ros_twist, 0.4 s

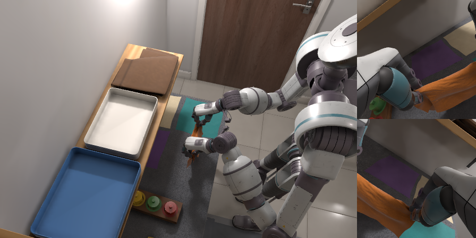R 480 -53 159, 12 4 -99, 99 0 13, 0, tips 20 46 154, 30 59 154, 6 59 154. L 483 136 165, 13 -4 -99, -99 0 -13, 0, tips 21 -43 153, 31 -60 154, 6 -58 153. Base. Camera 420 898 1522, 10 -57 -82, -97 -23 4

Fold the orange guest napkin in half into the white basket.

right_twist: {linear: {x: 0.006, y: 0.025, z: 0.031}, angular: {x: -0.01, y: -0.05, z: -0.01}}
right_gripper: {position: 0.000}
right_thumb: {thumb_x: 0.000, thumb_y: 0.000, thumb_z: 0.000}
right_index: {index_x: 0.000, index_y: 0.000, index_z: 0.000}
right_middle: {middle_x: 0.000, middle_y: 0.000, middle_z: 0.000}
left_twist: {linear: {x: 0.009, y: 0.026, z: 0.022}, angular: {x: 0.00, y: -0.05, z: 0.00}}
left_gripper: {position: 0.000}
left_thumb: {thumb_x: 0.000, thumb_y: 0.000, thumb_z: 0.000}
left_index: {index_x: 0.000, index_y: 0.000, index_z: 0.000}
left_middle: {middle_x: 0.000, middle_y: 0.000, middle_z: 0.000}
cmd_vel: {linear: {x: 0.000, y: 0.000}, angular: {z: 0.000}}
